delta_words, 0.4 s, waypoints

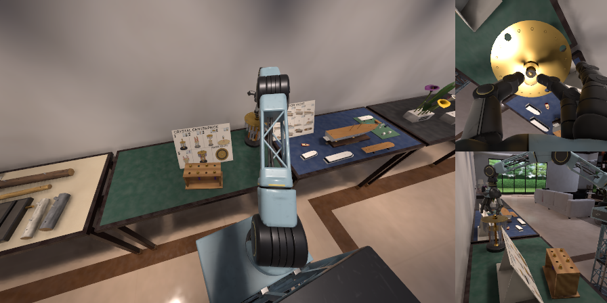R 235 661 992, 0 100 -1, 45 1 90, 23, tips 0 -25 175, 30 94 176, 0 21 177, -30 96 176. Base. Head -22 48. Camera 964, 0 74 67, 100 0 0

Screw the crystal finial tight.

R left 1 away 1 cw 42 close 15t500519493i500500500m500476489r500500500 B500500500
